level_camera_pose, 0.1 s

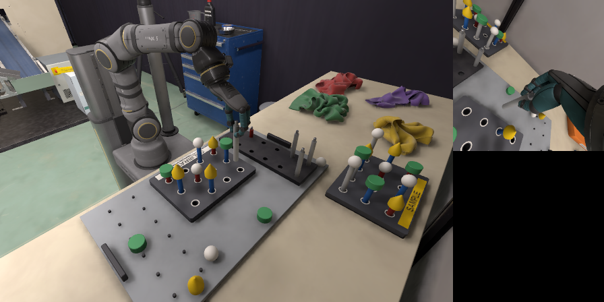R 19 297 464, 0 100 0, 67 0 -74, 8, tips 13 29 105, 20 49 105, 5 49 105. Base. Camera 514, -1 61 79, 100 1 0
R505574366500600500567500426008t500500500i500500500m500500500 B500500500

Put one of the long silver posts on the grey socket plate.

R489569357500600500565500424000t500505499i499497499m501498499
